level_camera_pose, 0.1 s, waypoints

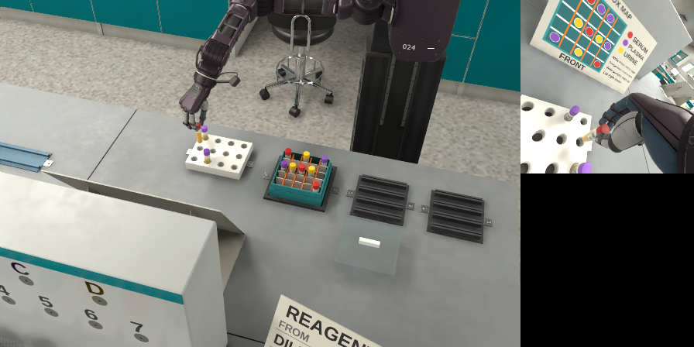R -179 1040 1202, 0 100 0, -66 0 -75, 11, tips 13 28 105, 20 51 105, 5 51 105, -8 34 51, -17 33 46. Base. Camera 1158, 0 72 70, 100 1 0
R455760550500600500434500425011t500500500i500500500m500500500r500500500l500500500 B500500500

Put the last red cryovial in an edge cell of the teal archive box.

R468753543500600501434501425000t501513496i499494498m500493497r500500497l500500498
